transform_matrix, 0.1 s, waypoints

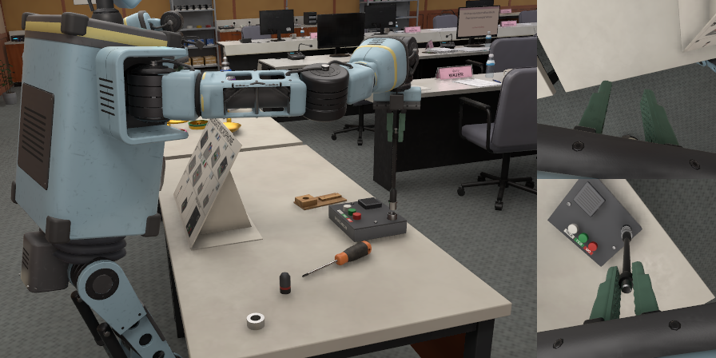R 600 -382 263, 1 0 -100, 63 -78 0, 14. L 422 402 331, 1 0 -100, -76 -65 -1, 34. Base. Camera -423 -1217 608, 56 76 -33, 79 -61 -4
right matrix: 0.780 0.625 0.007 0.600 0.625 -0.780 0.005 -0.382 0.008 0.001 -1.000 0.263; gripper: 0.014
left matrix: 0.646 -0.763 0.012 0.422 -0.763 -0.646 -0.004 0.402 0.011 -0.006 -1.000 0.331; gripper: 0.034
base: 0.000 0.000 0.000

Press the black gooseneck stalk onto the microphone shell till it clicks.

right matrix: 0.780 0.626 0.007 0.599 0.626 -0.780 0.005 -0.381 0.009 0.000 -1.000 0.254; gripper: 0.000
left matrix: 0.642 -0.767 0.011 0.422 -0.767 -0.642 -0.002 0.402 0.009 -0.008 -1.000 0.331
